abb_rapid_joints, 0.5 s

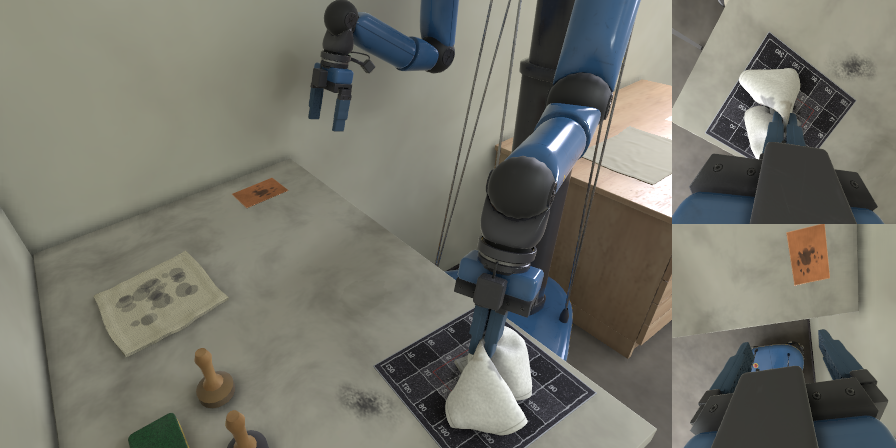R joints -2 -4 127 0 -105 0, 446 -203 1047, 31 1 -95, 3 -100 0, 94. L joints 23 22 77 0 -79 0, 599 437 961, 31 13 -94, 39 -92 0, 8. Torso joints 817. Camera 949 704 1478, -39 -72 -58, -84 54 -10
T_ROB_R: MoveAbsJ [-1.9,-4.1,127.3,0.2,-105.3,0.0], vmax, fine, tool0;
T_ROB_R: g_MoveTo 94.0;
T_ROB_L: MoveAbsJ [23.1,21.8,77.4,0.1,-79.4,-0.3], vmax, fine, tool0;
T_ROB_L: g_MoveTo 7.6;
Set_torso [816.8];

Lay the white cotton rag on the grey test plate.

T_ROB_L: MoveAbsJ [23.1,21.7,70.4,0.0,-72.2,-0.2], vmax, fine, tool0;
T_ROB_L: g_MoveTo 4.0;
